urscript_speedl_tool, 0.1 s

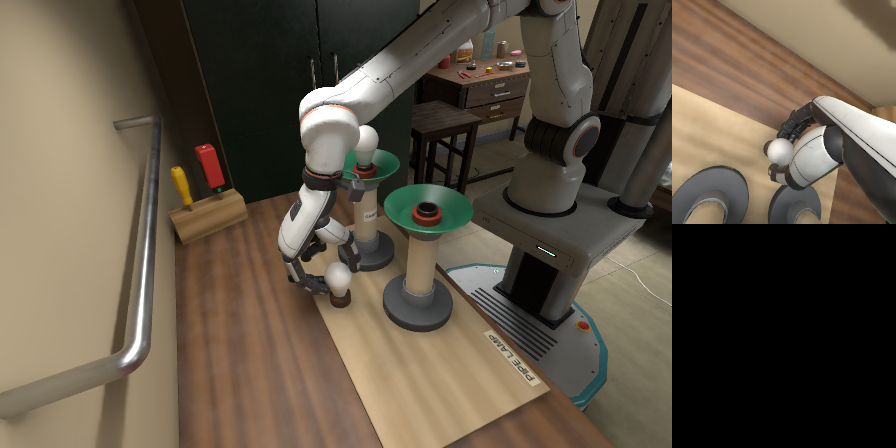R -29 468 473, 41 91 9, -88 42 -20, 49, tips 22 32 177, 33 102 178, 9 102 178, -14 57 93, -30 55 84. Base. Camera 555, -4 59 81, 100 6 0

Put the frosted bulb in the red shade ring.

speedl(in_tool([0.000, 0.000, 0.000, 0.00, 0.00, 0.00]), a=5)
rq_move(197)
set_thumb([0.013, 0.107, -0.047])
set_index([-0.013, -0.063, -0.026])
set_middle([-0.010, -0.054, -0.027])
set_ring([0.000, 0.000, 0.000])
set_little([-0.001, 0.010, -0.006])
set_base([0.000, 0.000, 0.00])
